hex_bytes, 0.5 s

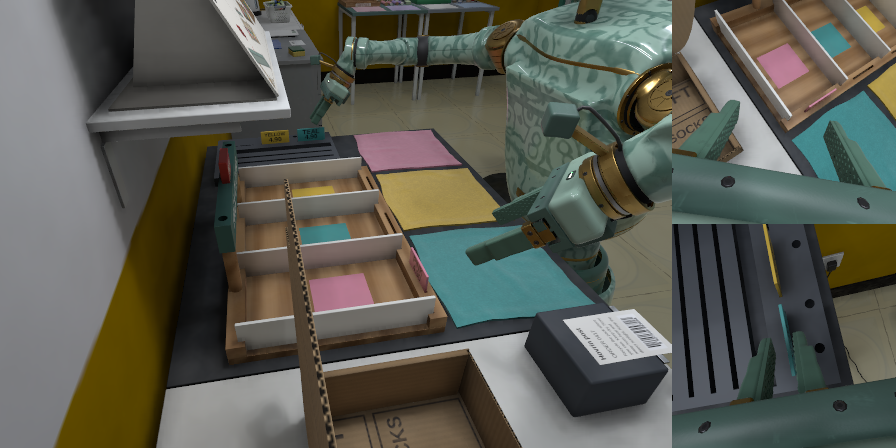R -64 431 1162, -56 82 -10, -18 0 98, 19. L 181 288 398, -57 71 40, 57 -1 82, 83. Base. Camera 522, -1 57 82, 100 1 0

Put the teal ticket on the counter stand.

78B80995D7F2819815D398008008008008008003E7800800800
